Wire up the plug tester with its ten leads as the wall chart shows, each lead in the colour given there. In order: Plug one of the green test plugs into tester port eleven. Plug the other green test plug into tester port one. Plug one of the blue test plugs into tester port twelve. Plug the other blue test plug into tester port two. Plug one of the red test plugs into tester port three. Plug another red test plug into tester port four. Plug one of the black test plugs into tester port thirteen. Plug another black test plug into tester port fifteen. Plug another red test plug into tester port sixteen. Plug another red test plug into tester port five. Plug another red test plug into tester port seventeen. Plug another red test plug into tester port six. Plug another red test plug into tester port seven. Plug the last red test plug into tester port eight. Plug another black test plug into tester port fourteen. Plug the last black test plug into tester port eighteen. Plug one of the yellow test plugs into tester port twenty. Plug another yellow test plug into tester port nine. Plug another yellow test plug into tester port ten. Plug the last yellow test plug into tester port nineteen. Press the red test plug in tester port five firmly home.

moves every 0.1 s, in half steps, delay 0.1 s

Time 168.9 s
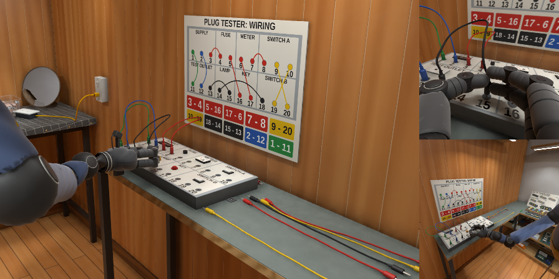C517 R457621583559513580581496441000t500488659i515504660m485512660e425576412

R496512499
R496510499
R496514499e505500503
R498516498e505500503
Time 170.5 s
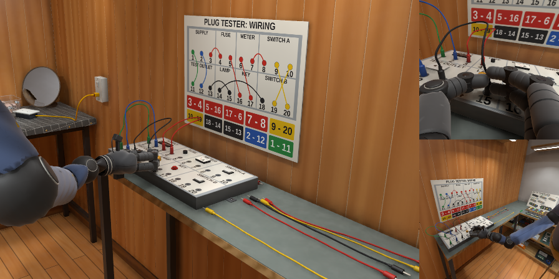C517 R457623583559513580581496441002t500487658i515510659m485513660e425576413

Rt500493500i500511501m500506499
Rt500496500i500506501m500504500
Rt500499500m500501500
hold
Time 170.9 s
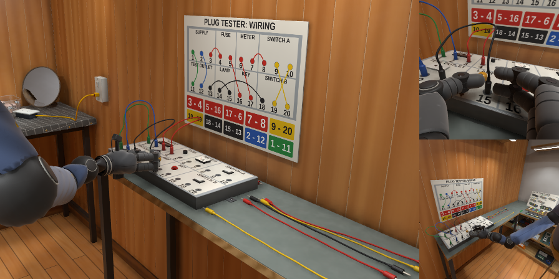C517 R456623583559513580581496441014t500481658i515517660m485517660e425576413

R498498500
R495496497
R493494493
R490490492
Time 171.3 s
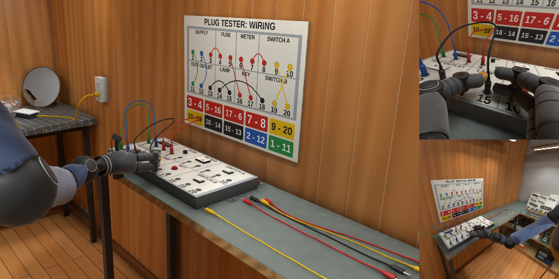C517 R456623582559513580581496441013t500481659i515517660m485517660e424576412

R487484486
R484478481
R478470470e506490468
R471458455e507486454
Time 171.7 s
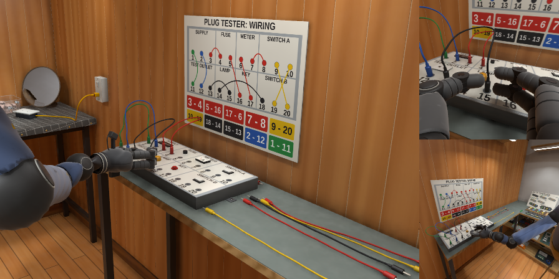C517 R453619578559513580581496441013t500481659i515517660m485517660e425575407

R483452446495504503500e510482447
R509452445486510511500e516478450
R536456454477518519500e522476467
R550464465470524524500e523482491
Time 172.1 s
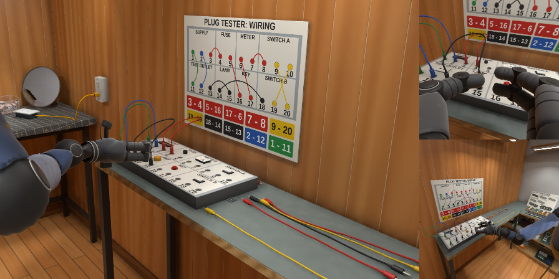C517 R456609566563528572576496435013t500481659i515517660m485517660e428571398

R552472475469526527500e521490514
R553476479469528529500e520494531
R553476481470532533500e519498543
R554478483470534535500e515502554
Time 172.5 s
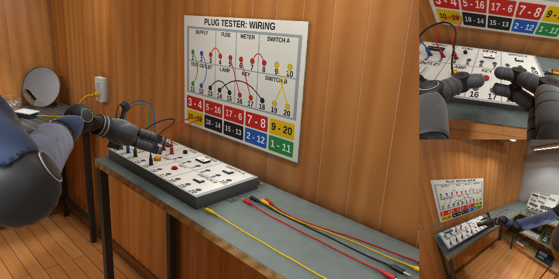C517 R468605560567556550562496422013t500481659i515517660m485517660e432570403

R552480485474534534500
R554482485476536533500
R556484483478538535500
R556488483481540537500
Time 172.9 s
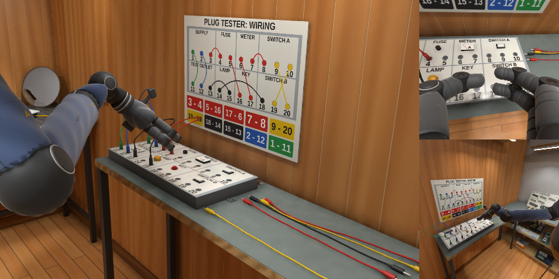C517 R479602555560577523542495409013t500481659i515518660m485517660e431572415

R556492483483544538500
R558494482487546537500
R560494482489546537500
R559498480493548536500
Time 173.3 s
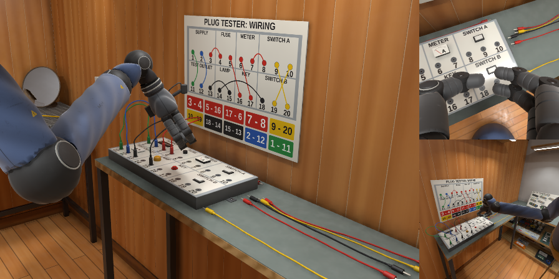C517 R490602551543590503516495401013t500481659i515518660m485517660e430574432

R561500480497550533500
R563504477498552533500
R565504477502554532500e506484572
R564508475504556530500e479500576
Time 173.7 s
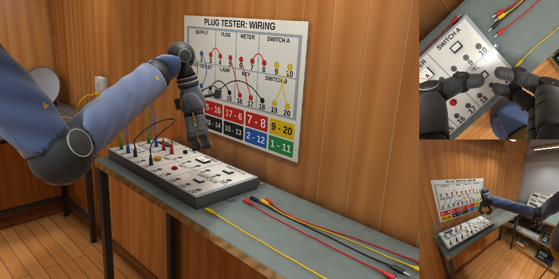C517 R504604545514599491475495403013t500481659i515518660m485517660e432571447

R566512472507558527500e464510577
R565518470511560524500e474504573
R569520470512562520500e494490562
R571522467514564518500e509478553
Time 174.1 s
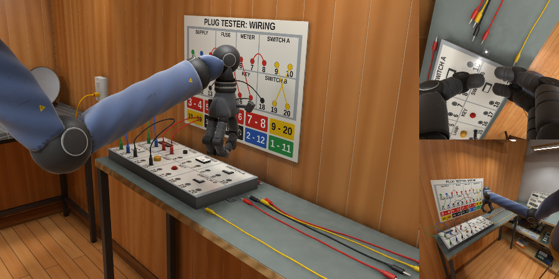C517 R516607540494600496442494419013t500481659i515518660m485517660e427571461

R571528467513558512500e513476546
R567534468509548506500
R549538478505532503500
R524538487
